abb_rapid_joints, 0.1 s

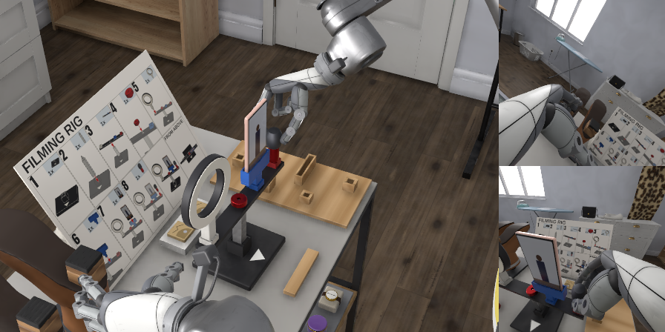R joints 118 77 -109 117 -100 37 -86, 583 -155 210, 8 51 -85, 99 -15 1, 24, tips 15 30 134, 26 70 135, 7 71 135, -11 47 60. L joints 23 84 5 103 -90 51 -97, 617 348 330, 45 -78 -43, -83 -54 12, 104, tips 9 10 133, 25 -112 135, 6 -113 135, -11 -113 131. Torso joints 526. Base. Camera 249 893 1072, 26 -71 -65, -94 -34 0
T_ROB_R: MoveAbsJ [118.3,77.2,-109.2,117.1,-100.3,36.9,-86.3], vmax, fine, tool0;
T_ROB_R: g_MoveTo 24.5;
T_ROB_R: Set_thumb [15.1,29.5,133.9];
T_ROB_R: Set_index [26.4,69.7,135.5];
T_ROB_R: Set_middle [7.0,70.7,135.0];
T_ROB_R: Set_ring [-10.6,47.0,60.1];
T_ROB_L: MoveAbsJ [22.8,84.0,4.8,103.4,-90.5,51.1,-96.9], vmax, fine, tool0;
T_ROB_L: g_MoveTo 103.7;
T_ROB_L: Set_thumb [8.8,9.9,133.1];
T_ROB_L: Set_index [24.9,-112.5,134.8];
T_ROB_L: Set_middle [6.5,-112.6,135.3];
T_ROB_L: Set_ring [-11.4,-113.2,131.3];
Set_torso [525.6];
Set_base [0.0,0.0,0.0];

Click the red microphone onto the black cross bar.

T_ROB_R: MoveAbsJ [117.5,77.0,-109.2,117.4,-101.6,36.5,-85.3], vmax, fine, tool0;
T_ROB_R: g_MoveTo 8.9;
T_ROB_R: Set_thumb [18.1,64.0,120.4];
T_ROB_R: Set_index [23.3,52.8,129.8];
T_ROB_R: Set_middle [5.9,54.1,128.0];
T_ROB_R: Set_ring [-10.6,46.4,60.2];
T_ROB_L: MoveAbsJ [23.0,83.9,4.5,103.3,-90.5,51.1,-96.9], vmax, fine, tool0;
T_ROB_L: Set_middle [6.5,-112.5,135.3];
Set_base [-0.1,-0.2,0.0];
